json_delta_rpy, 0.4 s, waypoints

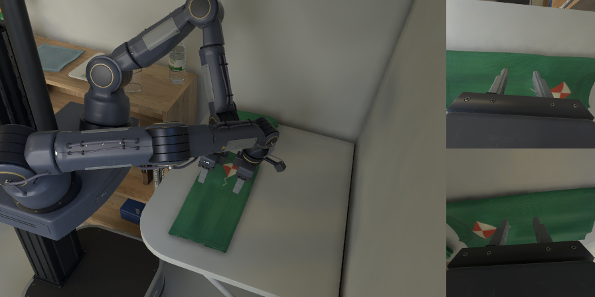R 506 162 837, -20 0 -98, -4 -100 0, 47. L 390 165 837, -21 1 -98, 4 100 0, 48. Base. Camera 638 -665 1684, -18 74 -65, 95 29 8

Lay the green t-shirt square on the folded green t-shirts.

{"right": {"position": {"x": -7.3, "y": -44.1, "z": 0.0}, "rotation": {"roll": 0.0, "pitch": 0.0, "yaw": -3.7}}, "left": {"position": {"x": -10.3, "y": -34.6, "z": 0.0}, "rotation": {"roll": 0.1, "pitch": -0.4, "yaw": -3.7}, "grip": 0.43}, "base": {"forward": 15.8, "left": 10.6, "turn_left": 3.4}}
